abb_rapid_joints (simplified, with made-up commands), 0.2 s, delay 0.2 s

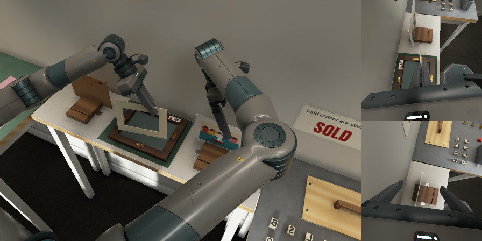R joints 99 33 -98 80 -100 104 130, 712 -329 196, 3 -40 -92, -100 -8 1, 128. L joints 68 15 -54 88 -100 90 -13, 653 -60 170, 0 -52 -86, -97 -21 13, 2. Torso joints 727. Base. Camera 89 -418 897, 59 27 -76, 43 -90 2
T_ROB_R: MoveAbsJ [99.0,33.1,-98.4,80.1,-99.9,103.5,129.8], v10, fine, tool0;
T_ROB_R: g_MoveTo 127.9;
T_ROB_L: MoveAbsJ [68.3,14.8,-53.8,87.7,-100.2,89.6,-12.6], v10, fine, tool0;
T_ROB_L: g_MoveTo 1.9;
Set_torso [727.3];
Set_base [0.0,0.0,0.0];

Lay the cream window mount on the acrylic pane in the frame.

T_ROB_R: MoveAbsJ [99.8,32.4,-100.6,78.2,-98.6,103.1,132.8], v50, fine, tool0;
T_ROB_R: g_MoveTo 128.0;
T_ROB_L: g_MoveTo 0.0;
Set_torso [728.3];
Set_base [0.0,-0.1,0.0];
